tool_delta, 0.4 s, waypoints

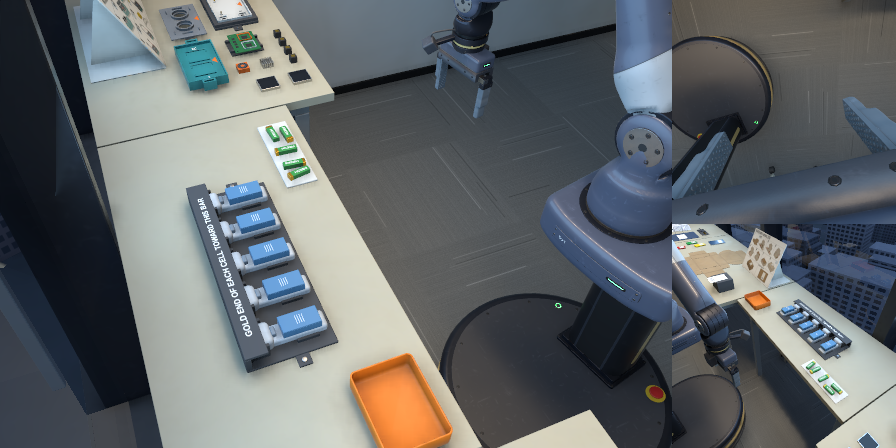R 260 784 1110, 0 100 0, -55 0 83, 110. Base. Camera 933, 0 73 69, 100 0 0

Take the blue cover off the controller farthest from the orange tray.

R501502501500500500500 B534421500
